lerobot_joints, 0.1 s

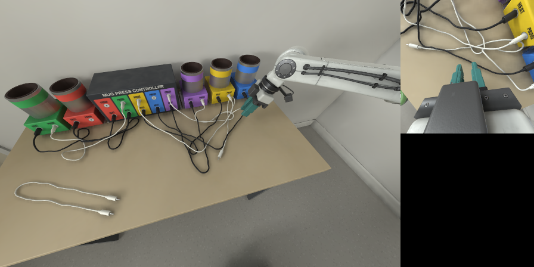R joints 65 87 -99 104 97 -64 -34, 863 -112 89, 12 34 -93, 94 -33 0, 23. Torso joints 435. Base. Head -14 54. Camera 513 177 496, 56 -15 -81, -25 -97 0
{"j1.pos": 64.5, "j2.pos": 86.6, "j3.pos": -98.6, "j4.pos": 103.7, "j5.pos": 96.5, "j6.pos": -64.4, "j7.pos": -34.3, "grip.pos": 24, "t1.pos": 434.7, "forward.pos": 0.0, "left.pos": 0.0, "turn_left.pos": 0.0, "pan.pos": -14.4, "tilt.pos": 54.4}

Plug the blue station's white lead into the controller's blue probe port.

{"j1.pos": 62.8, "j2.pos": 85.7, "j3.pos": -97.5, "j4.pos": 104.6, "j5.pos": 100.1, "j6.pos": -69.3, "j7.pos": -49.6, "grip.pos": 24, "t1.pos": 436.7, "forward.pos": 0.2, "left.pos": 0.0, "turn_left.pos": 0.0, "pan.pos": -14.6, "tilt.pos": 54.4}
